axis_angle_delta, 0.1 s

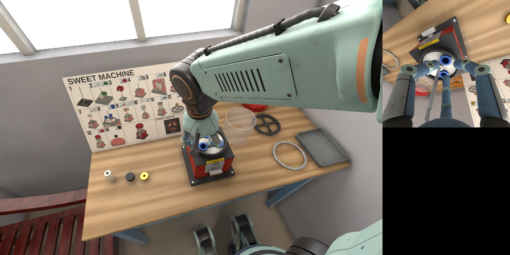R 333 75 188, 8 -13 -99, 83 55 0, 33, tips 0 -24 146, 21 13 147, -21 12 147. Base. Camera 63 189 619, 59 -17 -79, -28 -96 0

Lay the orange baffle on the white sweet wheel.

position: -0.2 0.2 0.0; rotation: 0.87 0.50 -0.01 0.7; gripper: 3.3; thumb: 0.0 -0.1 0.1; index: 0.0 0.0 0.0; middle: -0.1 0.0 0.0
base: 0.0 0.0 0.0
